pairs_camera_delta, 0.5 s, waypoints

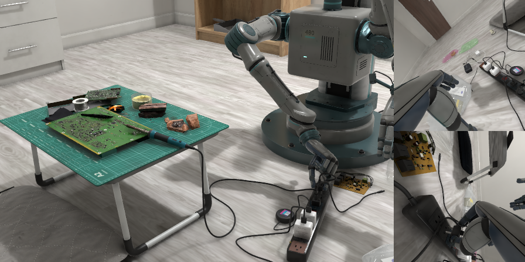R 373 164 1382, -30 94 -18, 83 16 -53, 3, tips 14 30 123, 16 65 123, 7 33 70, -8 28 63, -17 31 56. L 503 38 1212, 5 91 42, 51 -38 77, 93, tips 15 10 122, 21 -103 119, 4 -105 123, -13 -106 119, -28 -102 98. Camera 821, -5 -91 -42

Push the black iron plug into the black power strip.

R: position x=-1 y=+3 z=+0 rotation rx=-4.1 ry=-7.5 rz=+0.9 grip=-3 thumb thumb_x=+2 thumb_y=+20 thumb_z=-8 index index_x=+2 index_y=-18 index_z=-5 middle middle_x=+0 middle_y=+0 middle_z=+0 ring ring_x=+0 ring_y=+0 ring_z=+0 little little_x=+1 little_y=+0 little_z=+1 | L: position x=+0 y=+0 z=+0
